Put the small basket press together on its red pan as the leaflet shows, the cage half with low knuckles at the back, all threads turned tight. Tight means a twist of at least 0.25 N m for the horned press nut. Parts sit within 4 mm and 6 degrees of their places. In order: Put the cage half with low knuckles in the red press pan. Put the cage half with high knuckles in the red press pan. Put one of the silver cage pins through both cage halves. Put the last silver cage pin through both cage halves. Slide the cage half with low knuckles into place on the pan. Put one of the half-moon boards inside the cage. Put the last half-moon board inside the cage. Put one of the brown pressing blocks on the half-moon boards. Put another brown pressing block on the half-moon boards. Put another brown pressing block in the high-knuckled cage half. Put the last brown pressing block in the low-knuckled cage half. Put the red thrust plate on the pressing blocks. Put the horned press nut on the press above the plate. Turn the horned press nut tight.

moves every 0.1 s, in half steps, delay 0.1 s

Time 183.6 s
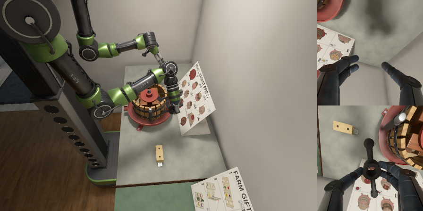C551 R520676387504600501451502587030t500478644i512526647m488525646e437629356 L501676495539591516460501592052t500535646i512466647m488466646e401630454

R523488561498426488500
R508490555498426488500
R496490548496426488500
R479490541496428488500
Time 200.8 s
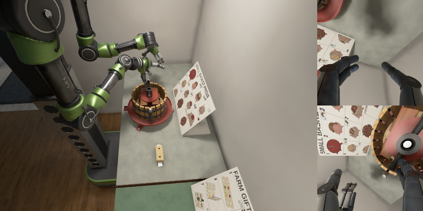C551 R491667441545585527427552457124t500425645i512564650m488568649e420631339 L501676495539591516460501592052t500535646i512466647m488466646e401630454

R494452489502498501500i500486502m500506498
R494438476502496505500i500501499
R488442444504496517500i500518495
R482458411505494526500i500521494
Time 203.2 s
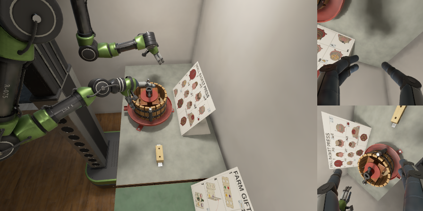C551 R478652386545585528428553456126t500425645i512574647m488573647e379608302 L501676495539591516460501592052t500535646i512466647m488466646e401630454

hold
hold
hold
hold
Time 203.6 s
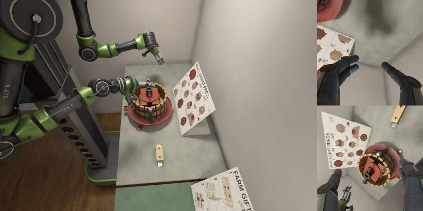C551 R478652386545585528428553456126t500425645i512574647m488573647e379608302 L501676495539591516460501592052t500535646i512466647m488466646e401630454

done
